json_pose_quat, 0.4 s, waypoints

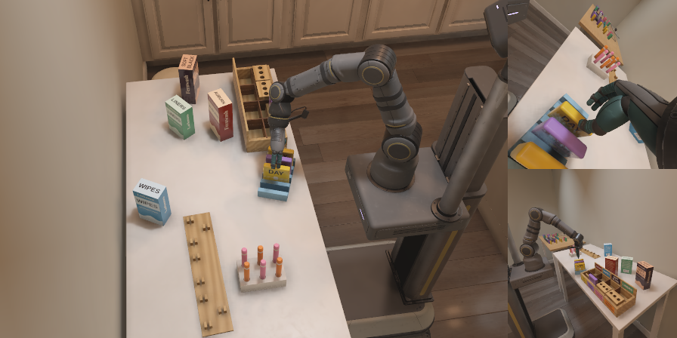R 406 -80 124, 0 0 -100, 33 94 0, 29, tips 13 19 104, 18 60 105, 4 60 105. Base. Camera 639 998 1373, -9 -64 -76, -99 14 1
{"arm": {"position": [0.406, -0.080, 0.124], "rotation": [0.000, 0.170, 0.985, 0.002], "gripper": 0.029, "thumb": [0.013, 0.019, 0.104], "index": [0.018, 0.060, 0.105], "middle": [0.004, 0.060, 0.105]}, "base": [0.000, 0.000, 0.000]}

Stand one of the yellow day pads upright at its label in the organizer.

{"arm": {"position": [0.406, -0.080, 0.092], "rotation": [0.000, 0.170, 0.985, 0.001], "gripper": 0.028}}
